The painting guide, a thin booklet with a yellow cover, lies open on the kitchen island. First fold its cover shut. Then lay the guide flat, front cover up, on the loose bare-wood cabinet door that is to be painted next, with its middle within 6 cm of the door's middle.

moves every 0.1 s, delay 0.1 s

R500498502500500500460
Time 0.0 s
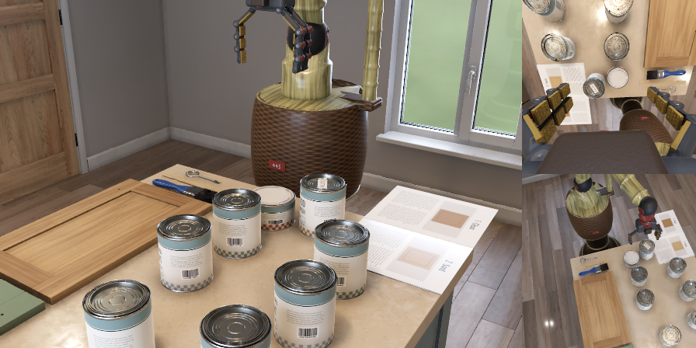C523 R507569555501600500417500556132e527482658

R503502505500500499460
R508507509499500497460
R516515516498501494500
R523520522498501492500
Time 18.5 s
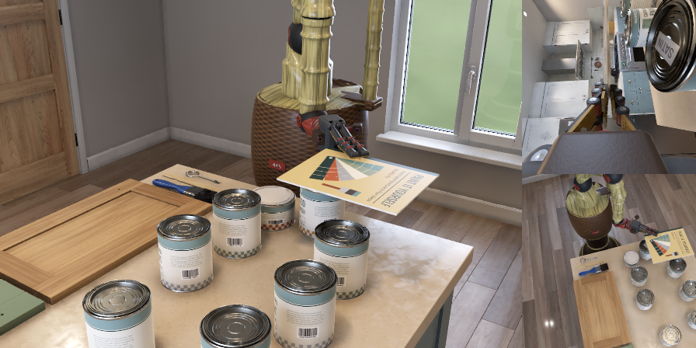C523 R550623566528501404501600501003e528517636

R444498513
R444499515
R445499516
R445499516500500500500
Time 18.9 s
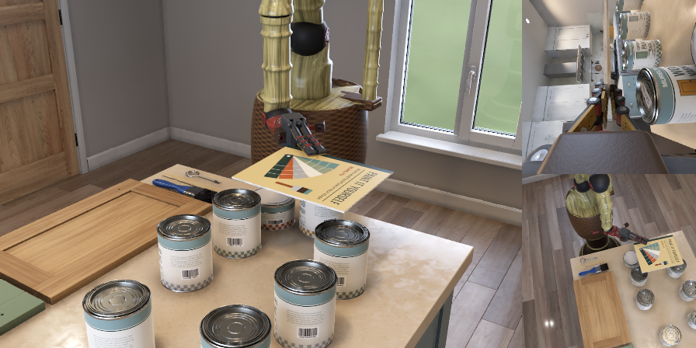C523 R527623571528501404501600502003e507517642

R445498515
R444498514
R444498513500501500500
R445499513
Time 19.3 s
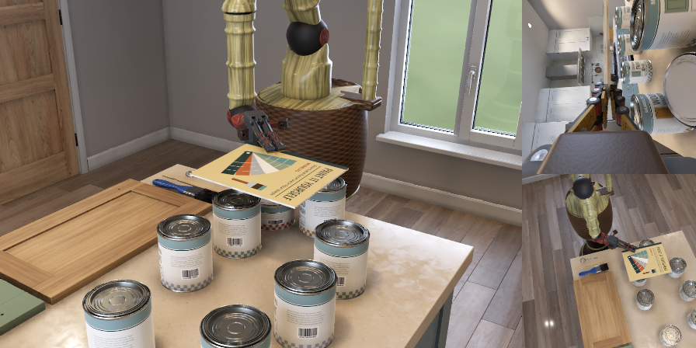C523 R501623577529502404502600503003e488517652

R445498512
R444498511500500500500
R443499511500500499500
R443499509
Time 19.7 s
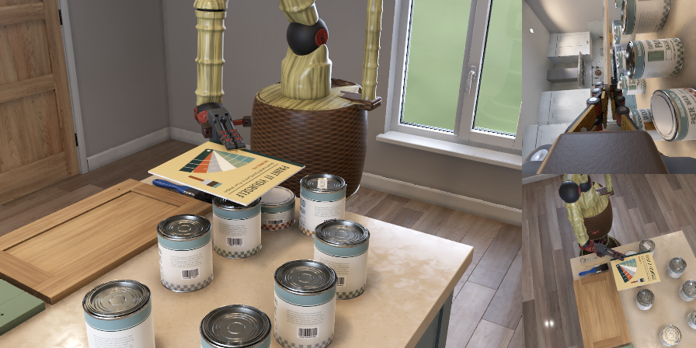C523 R480623581530503405502600503003e475519662

R444499508500501500500
R444498507
R444498506500501500500
R445499505
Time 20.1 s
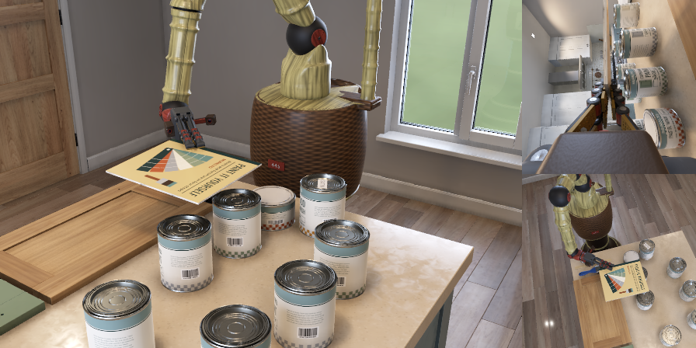C523 R456623584530503405503600504003e464523668

R444498505500500500500
R444498504
R444498504500501500500
R446501504501501499500
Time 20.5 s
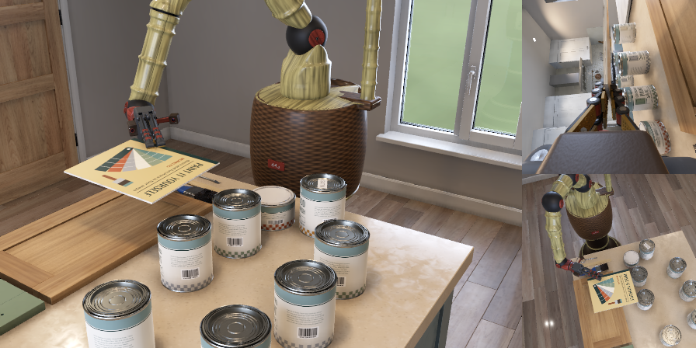C523 R432624585531503405503600505003e454529673

R448504504
R452514503502501499500
R460526502504501497500
R475538502506502496500
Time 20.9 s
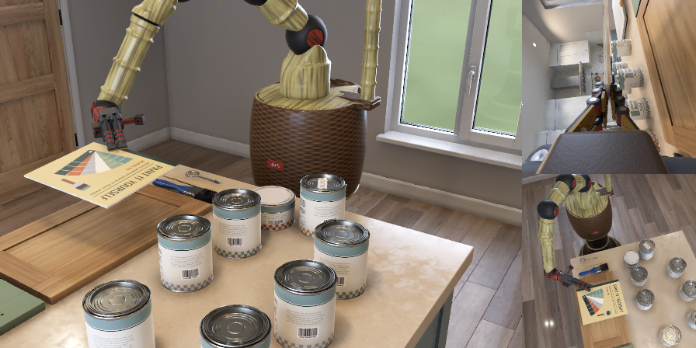C523 R410628586532506405505600508003e445541675

R491545501507502495500
R501542500506501496500
R504534499504501497500
R502524499502501499500
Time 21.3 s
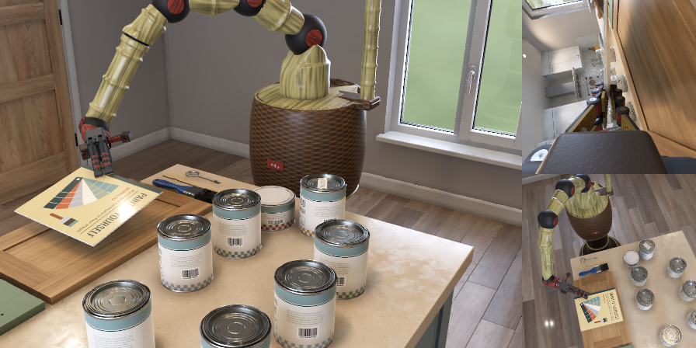C523 R405646587532512406512598517003e441553674

R502516500
R501507501
hold
R502499500
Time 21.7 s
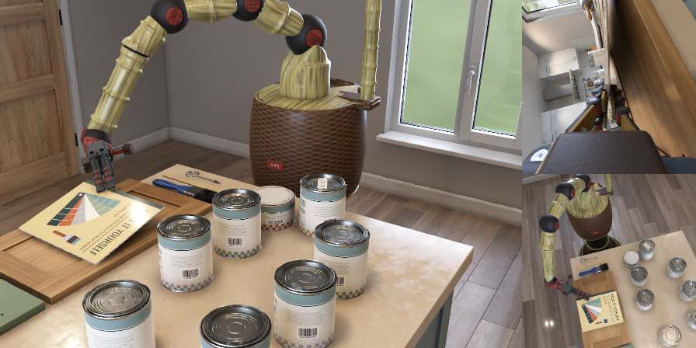C523 R405653587532513406513598518003e440557674

hold
hold
R502498500501499500500
R501498501501499500537
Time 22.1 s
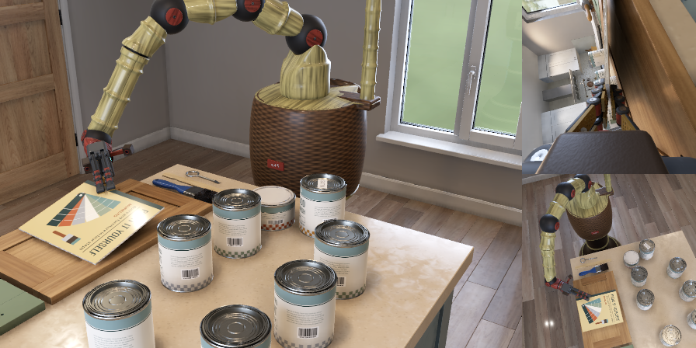C523 R405653586532513406513597518003e440557673

hold
hold
R502498500
hold
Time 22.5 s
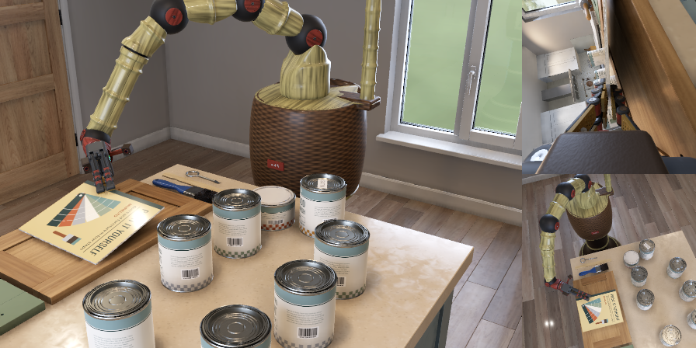C523 R405653587532514406513597519009e440557674

hold
hold
hold
hold
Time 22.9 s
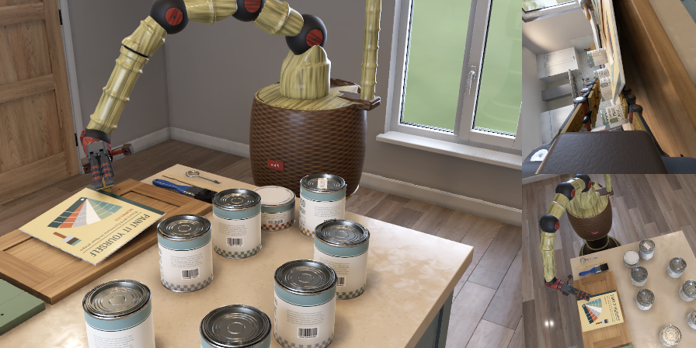C523 R405653586532514406513597519041e440557673

hold
R502499500502500502500
R504500500506499506500
R505501499510499509500
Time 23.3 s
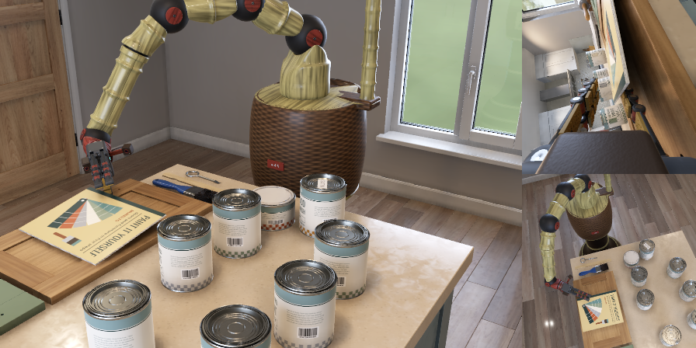C523 R406654586532518407509597522041e441554673

R506501498512499511500
R507502500514499512500
R507501504515498512500
R509499508515497511500
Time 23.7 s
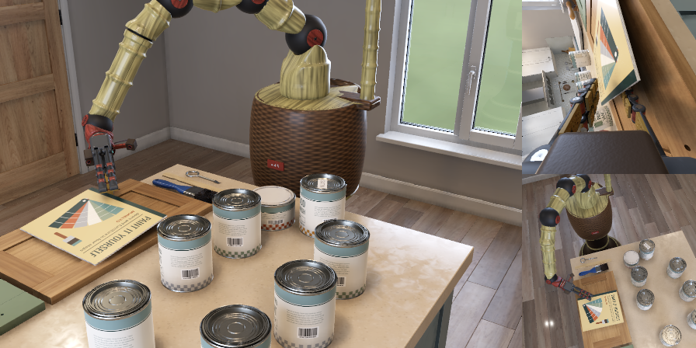C523 R408655586529540413494591540041e446542672

R510497512514497510500
R511496516511498508500
R512496519507499504500
R511491521
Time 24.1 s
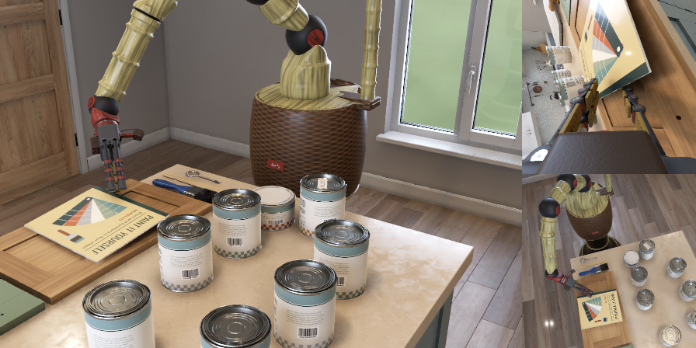C523 R412654592525556421483583553041e451530673

R510482521502500500500
R507469519502500501500
R506457516
R504451514501499500500
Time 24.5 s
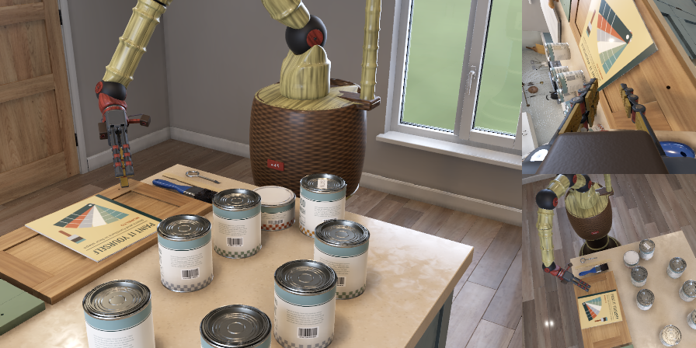C523 R415643600524558422482582555040e457519678

R503453513
R502461510501499499500
R502472506
R502483503
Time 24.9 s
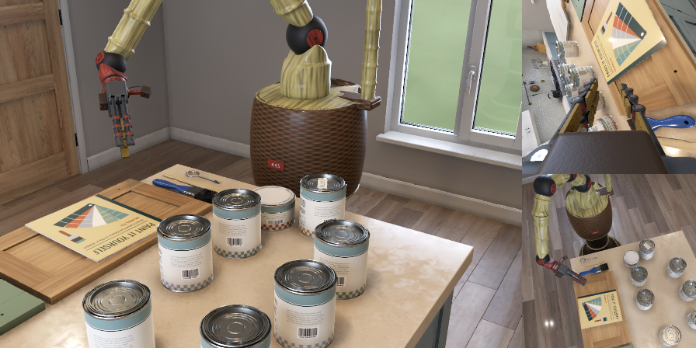C523 R415628605525559423482581556040e463508683

R501492502
hold
hold
hold
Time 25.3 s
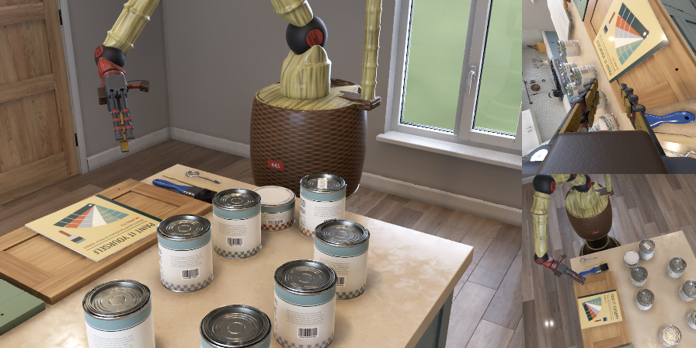C523 R415626605526558423482581556040e463507684

R502497500500500501500
hold
R502498500
hold
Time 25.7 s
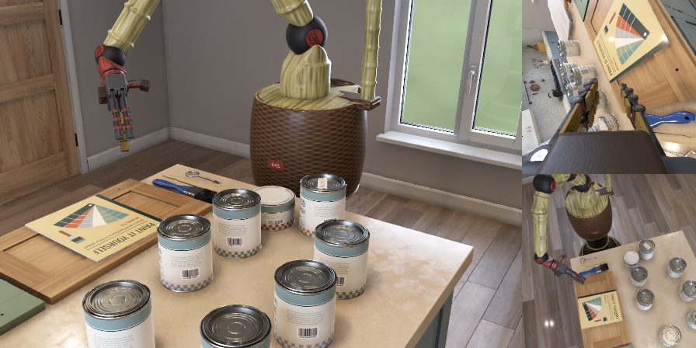C523 R415626605525559423482581556040e464506684

hold
hold
hold
hold
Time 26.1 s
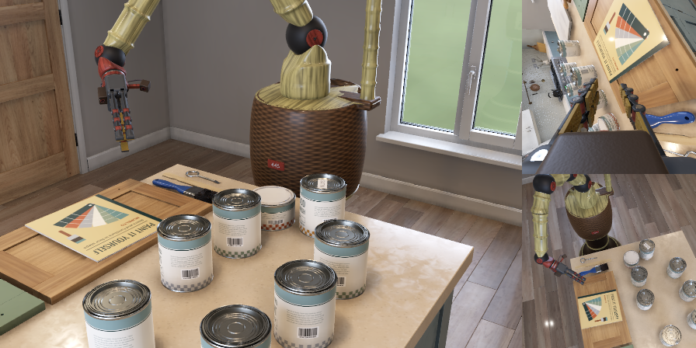C523 R415626605525559423482581556040e464507684

hold
hold
hold
hold
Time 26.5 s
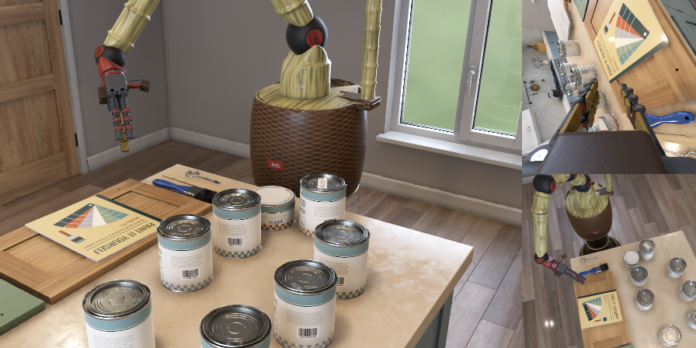C523 R415626605525559423482581556040e464507684

done
